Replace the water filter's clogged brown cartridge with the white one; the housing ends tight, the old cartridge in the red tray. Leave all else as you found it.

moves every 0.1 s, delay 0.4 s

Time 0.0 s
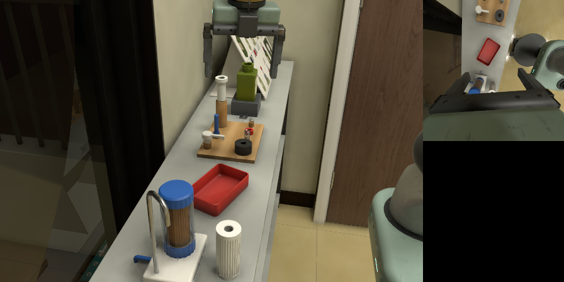C530 R513569429495600507600504504110e606508417

hold
R498501497499508500500
R494503492499520501494
R490506486498532502500
R488508481497543502495
R486509479497548502500
R485509479498549502496
R486508479497550502500
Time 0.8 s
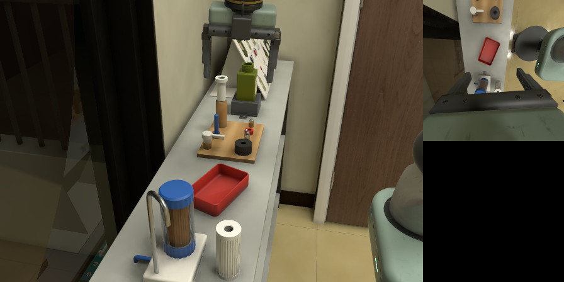C530 R511570427496600507599505484104e604508417

R486508479497550502496
R486509479498550502500
R485509479498550502496
R486509479497550501500
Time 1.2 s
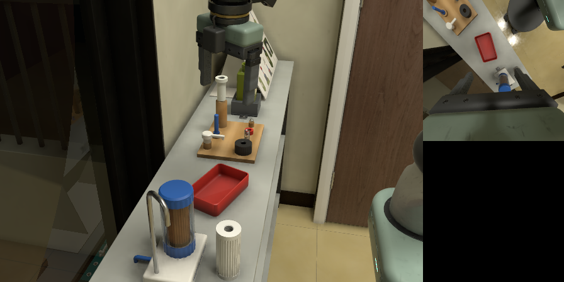C530 R505574418497600505563506422095e598509417

R486508479497550501496
R486508479498550501500
R485508480498550501495
R485509479498550501500
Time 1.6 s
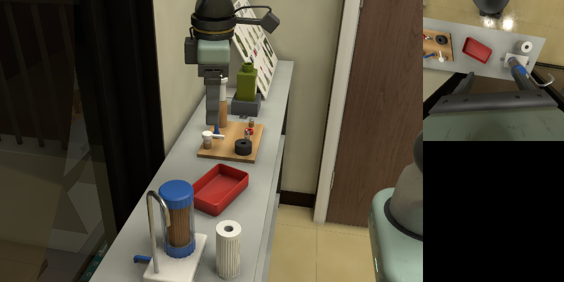C530 R499578408498600504491504400087e591510415

R486509479499550501496
R486509479499550500500
R486509479498550500500
R488512482499550500500
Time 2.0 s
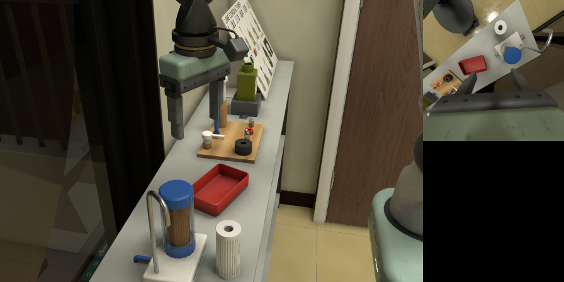C530 R493581399499600502425500434078e583512413

R491515487499550500500
R494519491499550501500
R497522496500549501497
R499521499500541500497
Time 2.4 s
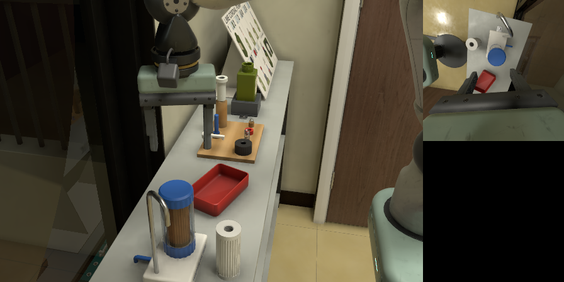C530 R487585390500600501400500504074e575515409

R500516500500531500500
R500509500500519500500
R500504500
R500501501500502500500
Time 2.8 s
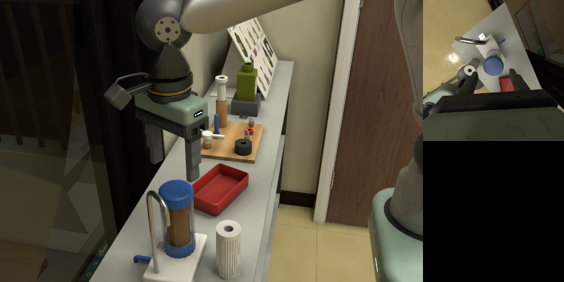C530 R484594387500600500429500570071e572517405

hold
R500500500
hold
hold
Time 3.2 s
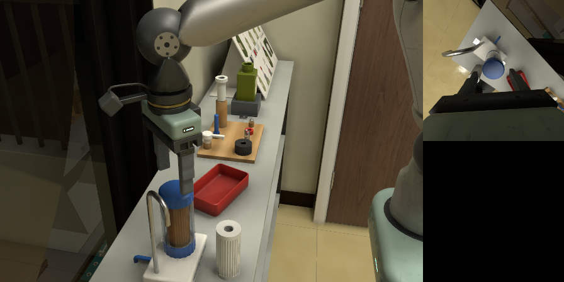C530 R484598387500600500447500585071e571518403

R500502500500501500500
R500511499500509501500
R500521499500515501500
R500523499500511500500
R500519500
R500511500500501500500
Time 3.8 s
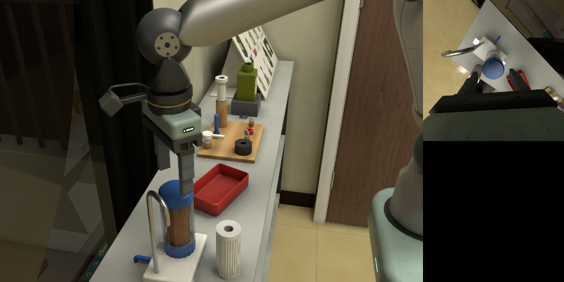C530 R484598387500600500448500586071e571518403

hold
hold
R500500500
R500500500500500500460
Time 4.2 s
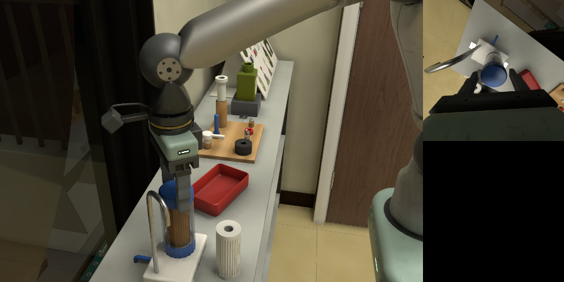C530 R484607387500600500462500592071e569519402

R500500500500500500460
R500500500500500500460
R500500500500500500490
R500500500500498500490
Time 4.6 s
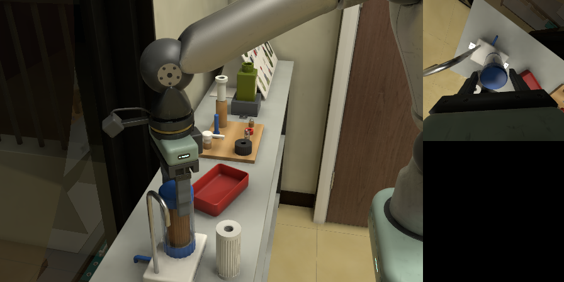C530 R484608387500600500462500592070e569519402

R500500500500488500490
R500500500500476500500
R500500500500461500500
R500500500500450500500
R500500500500446500500
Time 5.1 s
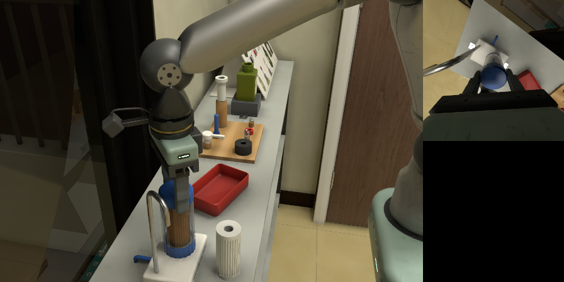C530 R484608387500600500461500592057e568519402

R500500500500446500500
R500500500500446500500
R500500500500446500500
R499500500500447500500
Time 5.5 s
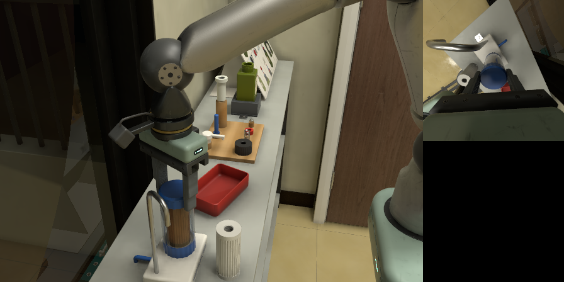C530 R484608387500600500420500559057e568519404

R499500500500446500500
R499500500500446500500
R499500500500446500500
R499500500500447501500
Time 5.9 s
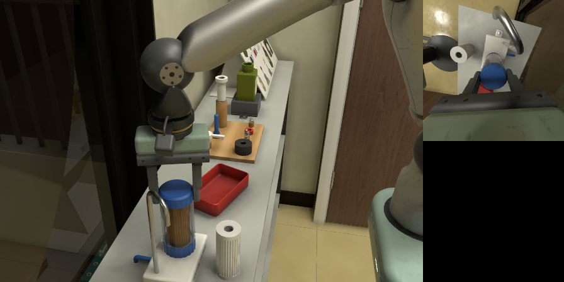C530 R484608387500600500402500481057e567519408

R499500500500446501500
R499500500500446500500
R499500500500446500500
R499500499500446501500
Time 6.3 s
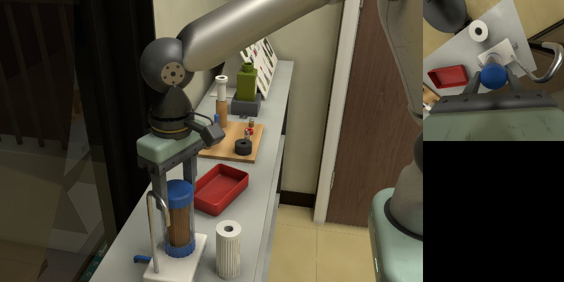C530 R485608387500600500446500416057e566519411

R499500499500446501500
R499500499500447501500
R499500499500447501500
R499499499500446501500
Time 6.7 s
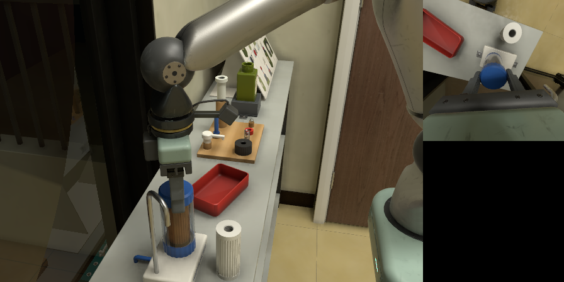C530 R485608387500600500525500403057e565520415

R499499499500446501500
R499499499500446501500
R499499499500446501500
R499498499500446501500e495504515
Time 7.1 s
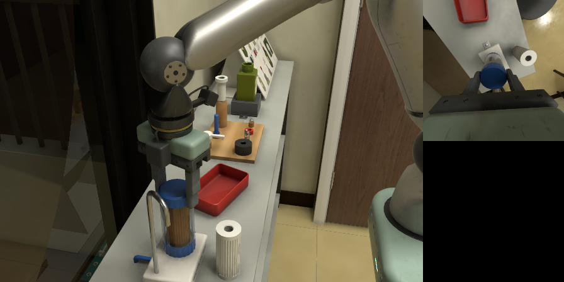C530 R485607387500600500588500452057e564520419

R500498499500446501500
R500498499500446500500
R500497499500446500500
R500497499500446500500
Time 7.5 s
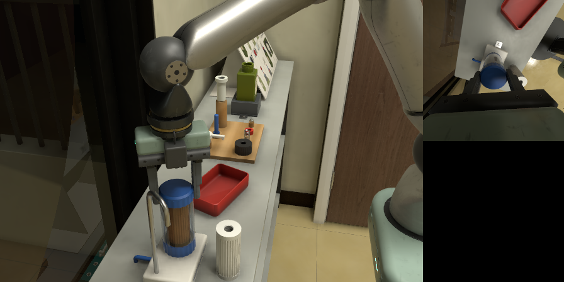C530 R484607387500600500595500531057e563521423

R500497499500446500500
R500497499500447500500
R500496499500450500500
R500496500500469500500
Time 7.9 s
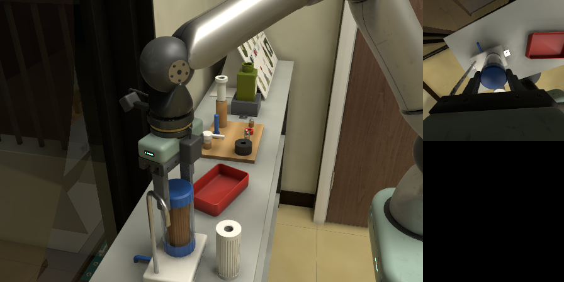C530 R484607387500600500542500591057e560524430

R500496500500489500500
hold
hold
R500496500500501500511
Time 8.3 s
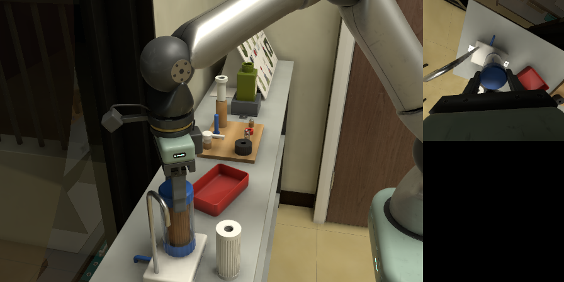C530 R484607387500600500464500593057e557527436

hold
R501499500
hold
R501501500500502500500
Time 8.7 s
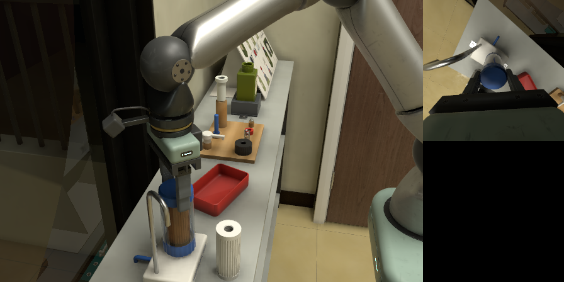C530 R484607387500600500455500589057e557527437

R500501500500511500500
R500501500500523500500
R500500500500538500500
R500500500500549500500
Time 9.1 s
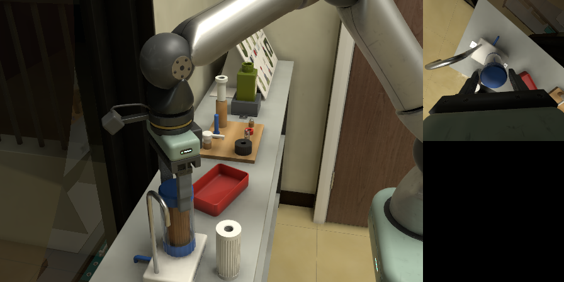C530 R484606386499600500456500590068e557527437

R500500500499553500500
R500500500499553500500
R500500500500553500500
R500500500500554500500
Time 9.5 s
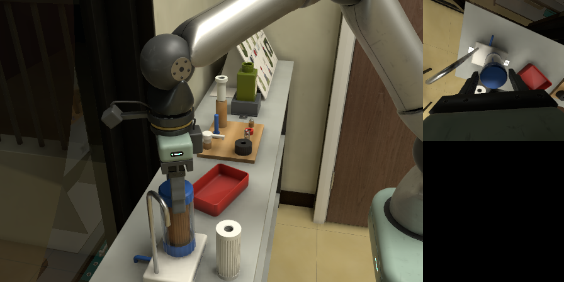C530 R484606387499600500489500599068e559525433

R501500500500554500500
R501500500500554499500
R500500500500553500500
R499500500500553500500
